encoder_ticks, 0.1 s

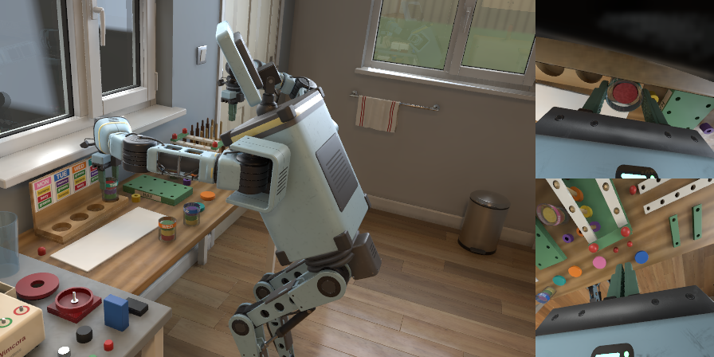R joints 156 71 -104 110 -73 104 -130, 439 -390 255, 0 0 -100, -17 -99 0, 3. L joints 123 15 -94 54 -87 88 -141, 661 136 95, 0 0 -100, -1 -100 0, 56. Torso joints 338. Base. Camera -396 1418 832, 31 -87 -39, -92 -37 9
3829,2856,862,3299,1218,3227,564,3,3445,2216,979,2665,1060,3044,441,56,338,0,0,2048

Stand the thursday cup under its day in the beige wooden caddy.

3829,2856,862,3299,1218,3227,564,6,3436,2214,977,2663,1055,3034,440,53,338,0,0,2048
